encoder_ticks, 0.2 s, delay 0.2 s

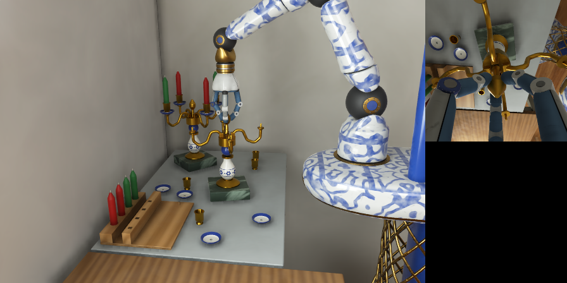R joints -9 18 -21 104 8 60 -172, 483 -67 1073, 0 1 -100, -91 41 0, 20, tips 0 -15 145, 15 8 145, -18 10 146. Torso joints 586. Base. Camera 258 1178 1395, 21 -93 -30, -98 -21 -3
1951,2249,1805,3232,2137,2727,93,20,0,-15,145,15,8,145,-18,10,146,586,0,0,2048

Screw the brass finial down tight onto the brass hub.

1952,2255,1807,3233,2139,2720,91,4,0,2,136,-8,-5,131,7,-4,131,587,0,0,2048
